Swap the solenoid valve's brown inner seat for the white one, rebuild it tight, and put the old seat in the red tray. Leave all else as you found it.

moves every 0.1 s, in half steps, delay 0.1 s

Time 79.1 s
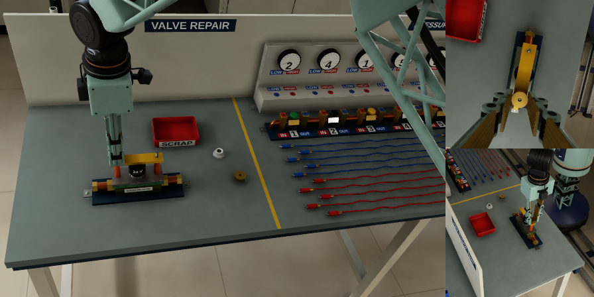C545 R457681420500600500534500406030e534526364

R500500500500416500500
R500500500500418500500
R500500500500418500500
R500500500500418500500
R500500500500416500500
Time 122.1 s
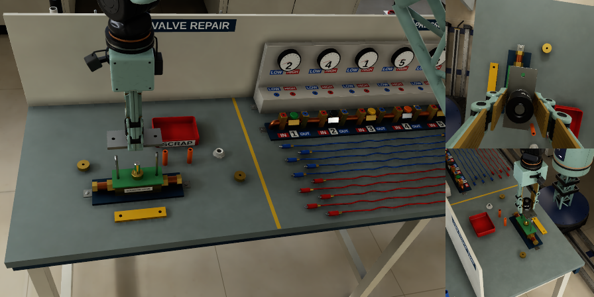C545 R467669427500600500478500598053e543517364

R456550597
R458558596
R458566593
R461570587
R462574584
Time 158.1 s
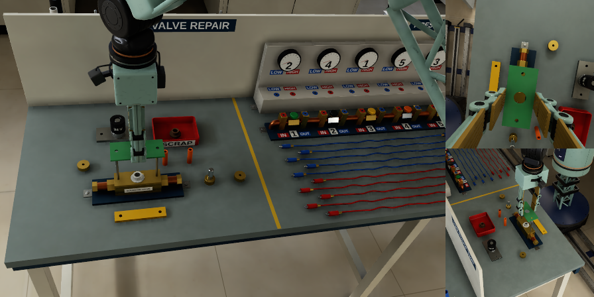C545 R469676423500600500478500598057e542518365

R498512497
R496516498
R499516498
R500518500
R500520500
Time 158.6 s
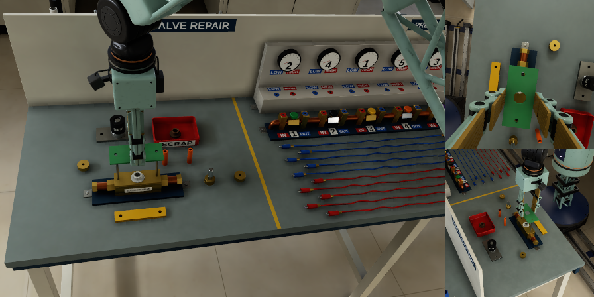C545 R469678423501600500478500598057e540520365

R498518501
R500516500
R500510500
hold
hold
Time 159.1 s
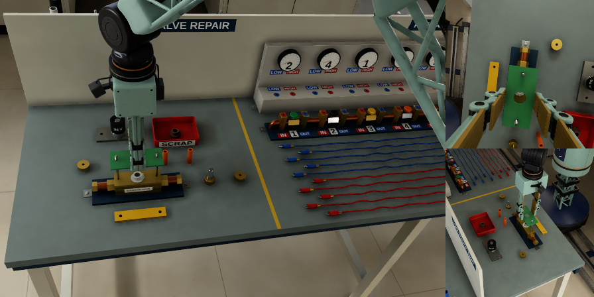C545 R469683423500600500478500598057e539522366

R500516500
R500534500
R500558500
R500564500
R500560500
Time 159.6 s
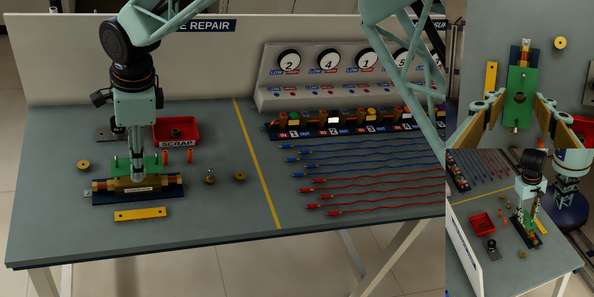C545 R469691423501600500478500598057e537526368

R500544500
R502526499
R500516500
hold
hold
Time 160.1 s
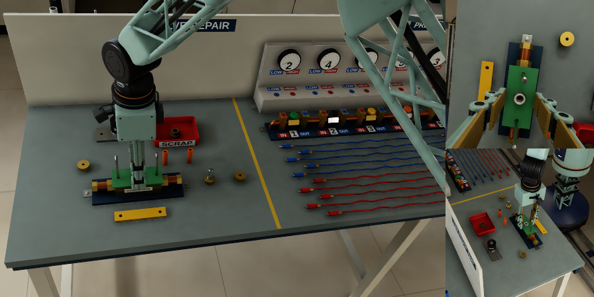C545 R469700423500600500478500598057e534531371

R500504500500500500515
hold
hold
hold
hold
hold
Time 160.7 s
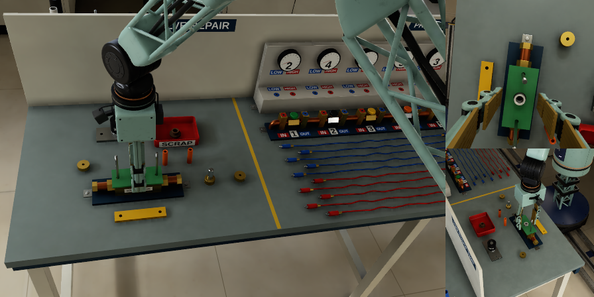C545 R469700423500600500478500598072e533532371

hold
hold
R500480500
R502458499
R504426500
R509410504500500500471
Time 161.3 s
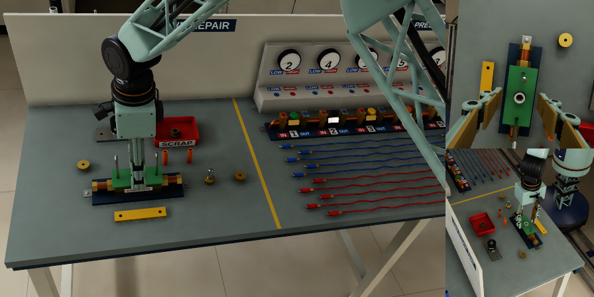C545 R469696423500600500478500598072e535529370

R526404508
R544414511
R569450517
R585486521
R595524524
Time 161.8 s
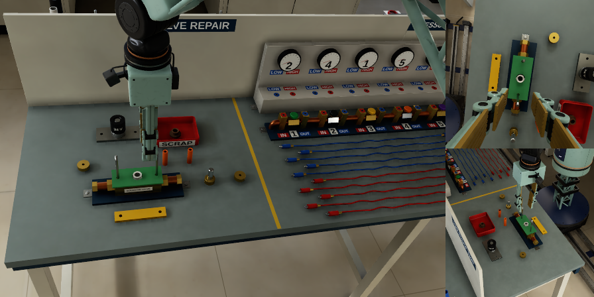C545 R478675425499600501478499598043e547515365

R593544523
R588554521
R582558520
R580560519
R578560520
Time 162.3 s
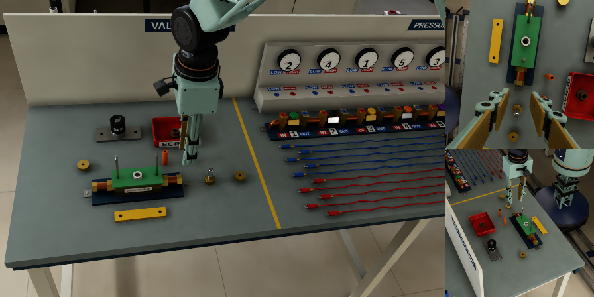C545 R501686430499600500478500598043e556513373

R565548514
R544532511
R524512504
hold
hold
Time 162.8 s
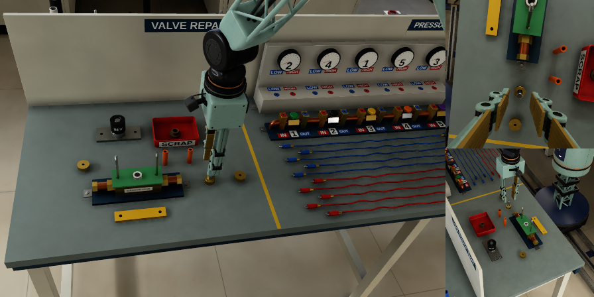C545 R516696434499600500478500598043e560516380

R497500499
hold
hold
R500524500
R500548500
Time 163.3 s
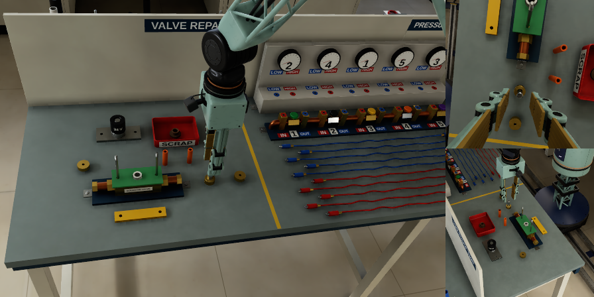C545 R516696434500600500478500598043e560516380

R500568500
R500564500
R500546500
R500528500
hold
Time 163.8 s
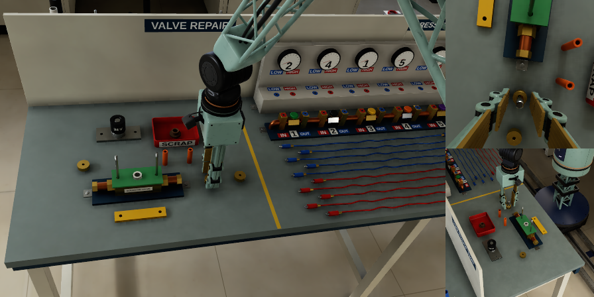C545 R515710434501600500478500598043e555525386

hold
R500500500
hold
R500500500500500500460
R500500500500500500460
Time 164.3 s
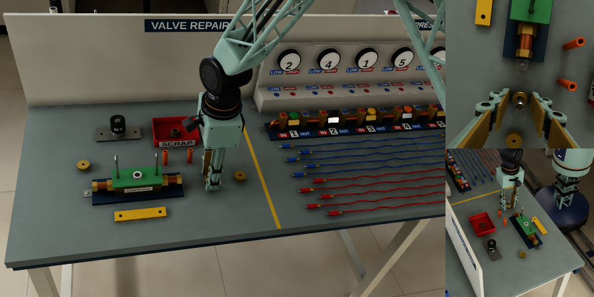C545 R516711434500600500478500598043e555526387

R500500500500500500460
hold
R500500500500500500466
hold
R500496500
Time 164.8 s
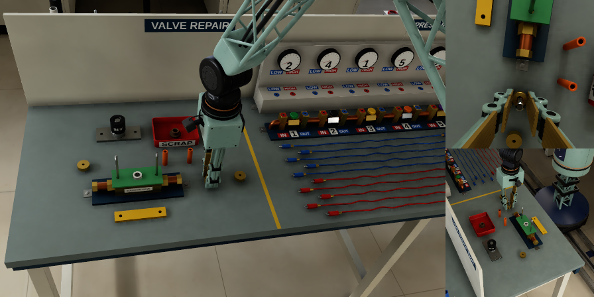C545 R516712434500600500478500598028e555526387

R500480500
R497458499
R486430497
R475410494
R462404491
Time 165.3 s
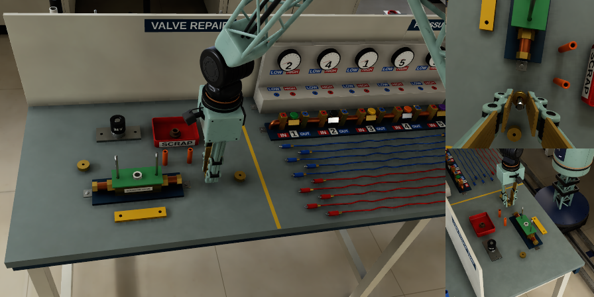C545 R515704434500600501478499598028e557521383

R449408489
R438416486
R430424484
R421432482
R416444481
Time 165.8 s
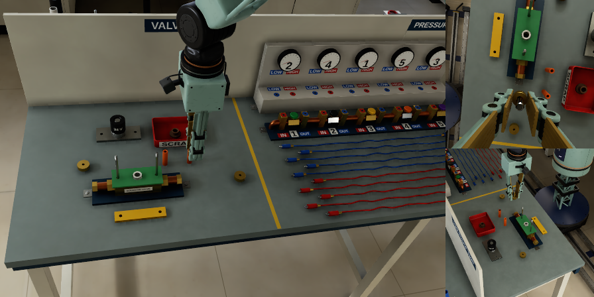C545 R501680431501600501478499598028e557511371

R408462479
R403486479
R408522479
R421554482
R446582488
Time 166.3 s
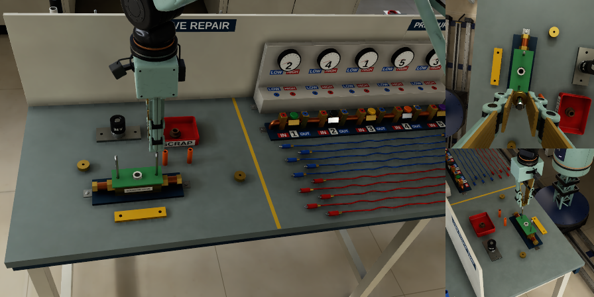C545 R478673425502600500478500598028e546515365

R467592492
R486580497
R497556499
R503528501
R501510502
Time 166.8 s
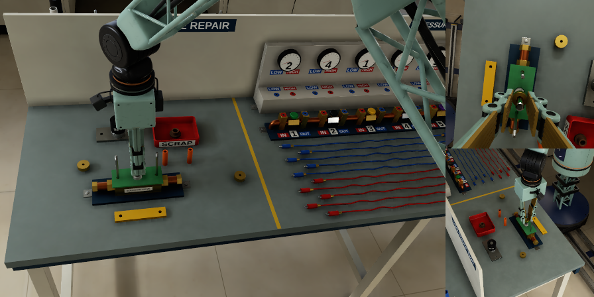C545 R469693423501600500478500598028e536528369

hold
hold
R501506497
R498512497
R498518497
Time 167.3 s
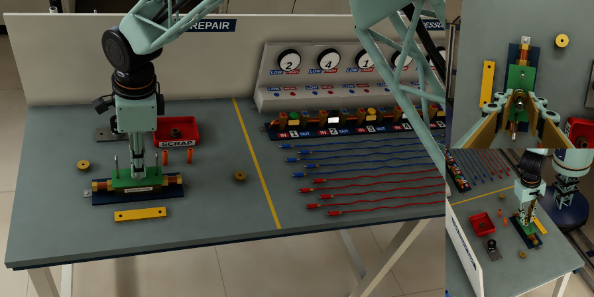C545 R469694423500600500478500598028e536528369

R499516498
R500514500
R500510500
R500506500
hold
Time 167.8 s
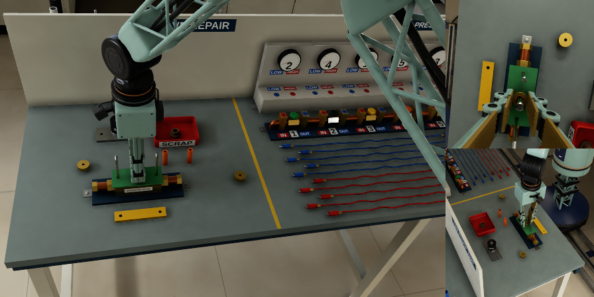C545 R469698423500600500478500598028e534530370

hold
R500502500500500500515
hold
hold
hold
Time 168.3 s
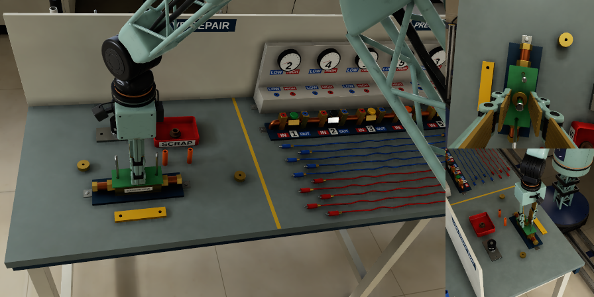C545 R469699423500600500478500598043e534530370

hold
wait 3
R500480500
R500458500
R500428500
R497416507500500500525
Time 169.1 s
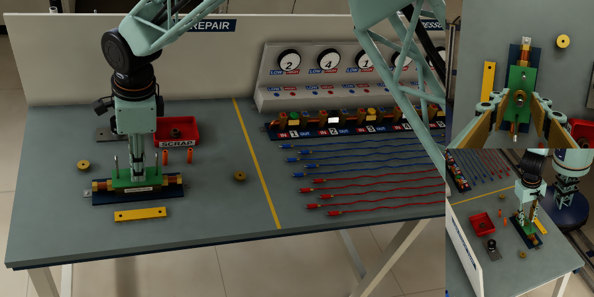C545 R469693423500600500478500598043e535528369

R487424529
R476448557
R465484580
R461504589
R458522593
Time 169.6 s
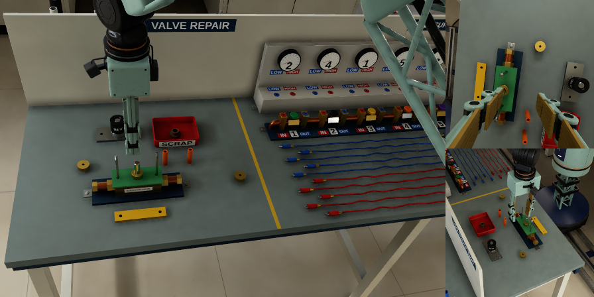C545 R464679435500600500478500598068e538526371

R460532595
R460538592
R459542590
R461546589
R465546585
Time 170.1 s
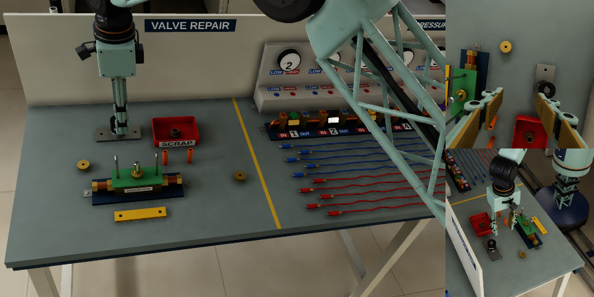C545 R453686458501600499478502598068e531549385

R471540567
R479530546
R489516523
R495508510
hold
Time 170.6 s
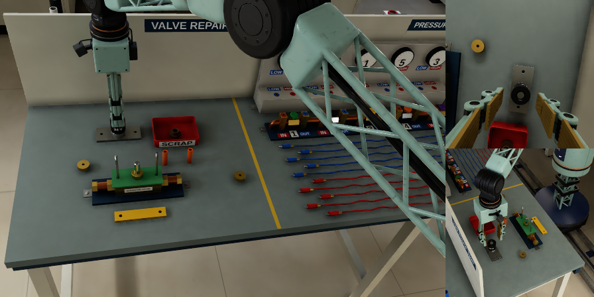C545 R448694471501600499478501598068e527569394

hold
hold
hold
R500516500
R500534500
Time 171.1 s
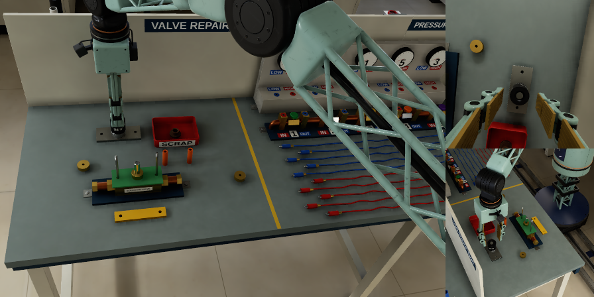C545 R448694471500600500478500598068e527568394

R500560500
R500572500
R500564500
R500544500
R500524500
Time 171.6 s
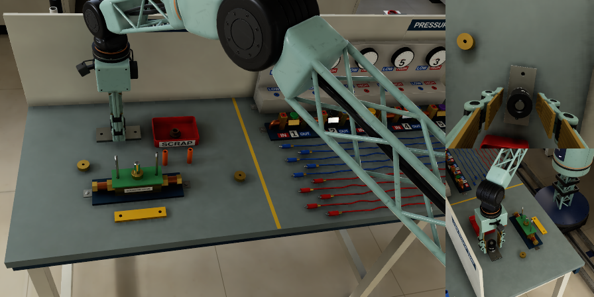C545 R448709471501600500478500598068e525576396

R500514500
hold
hold
hold
R500500500500500500460
R500500500500500500460
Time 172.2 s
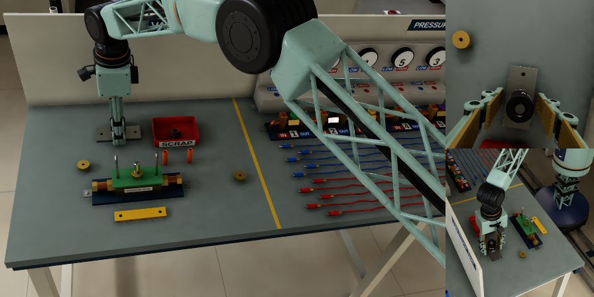C545 R448711471500600500478500598068e525578396

R500500500500500500460
R500500500500500500460
R500500500500500500460
R500500500500500500490
R500488500500500500490
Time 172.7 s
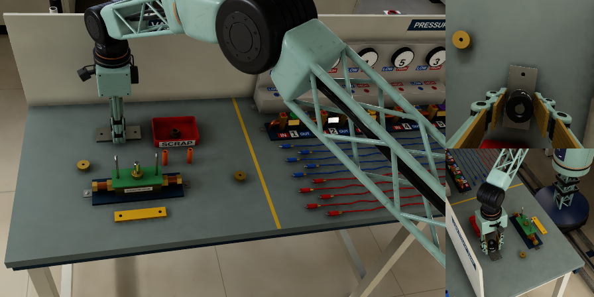C545 R448711471500600500478500598053e525578396

R501468497500500500490
R506438487
R514412468
R523406449
R529412433
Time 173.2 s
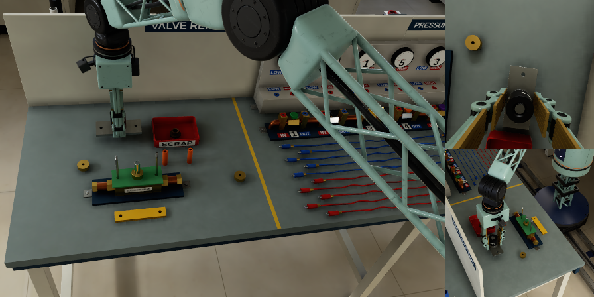C545 R449701468499600501478499598053e527567393

R535424423
R538434416
R541444410
R543452406
R544460403
